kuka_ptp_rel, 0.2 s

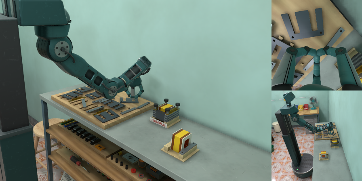R joints -5 42 73 43 -111 95, 589 120 70, 10 2 -99, 27 -96 1, 0, tips 0 -8 137, 7 4 138, -6 3 137. Torso joints 664. Base. Camera -315 -943 665, 61 71 -36, 77 -64 5

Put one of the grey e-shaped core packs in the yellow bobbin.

PTP_REL {A1 0.03, A2 -0.02, A3 0.07, A4 0.03, A5 -0.04, A6 0.01}
SET_index({index_x -0.1, index_y -1.1, index_z 0.0})
SET_middle({middle_x 1.0, middle_y 0.0, middle_z -0.1})
